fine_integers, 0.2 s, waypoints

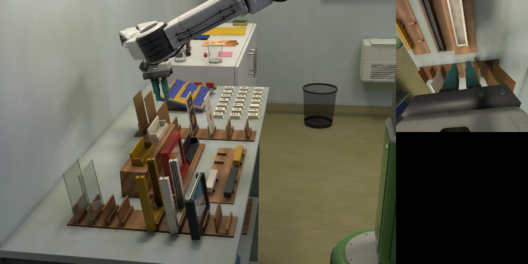R 732 -188 189, -15 0 -99, 99 5 -15, 20. Base. Camera 187 1586 778, 21 -91 -37, -98 -22 -3
73152,-18785,18930,-20937,-21946,1565,2008,0,0,0

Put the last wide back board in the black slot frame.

75446,-23995,17991,-20974,-21971,1676,2008,14,6,-1
